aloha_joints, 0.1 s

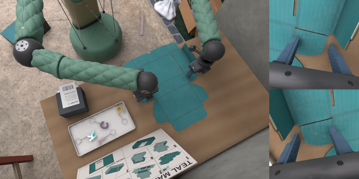R joints 91 31 -89 73 92 -89 52, 959 -165 18, 0 5 -100, 16 99 5, 60. L joints 83 22 -72 61 79 -98 28, 1007 131 17, -1 -5 -100, 16 99 -5, 60. Torso joints 446. Base. Camera 1122 -373 849, -25 21 -94, 59 81 2
[1.441, 0.383, -1.254, 1.071, 1.377, -1.714, 0.495, 0.55, 1.583, 0.535, -1.547, 1.282, 1.597, -1.557, 0.902, 0.55, 0.446, 0.000, 0.000, 0.000]

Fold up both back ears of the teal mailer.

[1.435, 0.377, -1.255, 1.076, 1.371, -1.709, 0.504, 0.55, 1.577, 0.524, -1.547, 1.277, 1.591, -1.552, 0.909, 0.55, 0.446, 0.000, 0.000, 0.000]
